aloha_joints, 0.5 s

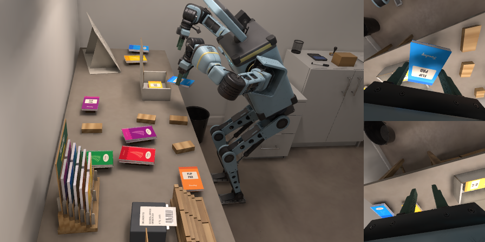R joints 154 62 -93 127 -76 95 -113, 426 -266 180, 22 0 -98, 2 100 1, 38. L joints 134 46 -78 116 98 -92 37, 482 166 159, 19 -15 -97, 57 82 -2, 75. Torso joints 310. Base. Camera 814 1677 882, -20 -82 -53, -98 17 10
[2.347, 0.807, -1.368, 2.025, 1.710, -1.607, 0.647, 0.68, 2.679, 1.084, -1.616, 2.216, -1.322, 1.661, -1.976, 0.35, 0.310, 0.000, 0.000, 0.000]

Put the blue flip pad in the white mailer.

[2.238, 0.431, -1.359, 1.601, 1.701, -1.522, -0.139, 0.59, 2.678, 1.085, -1.617, 2.217, -1.323, 1.659, -1.976, 0.35, 0.311, 0.000, 0.000, 0.000]
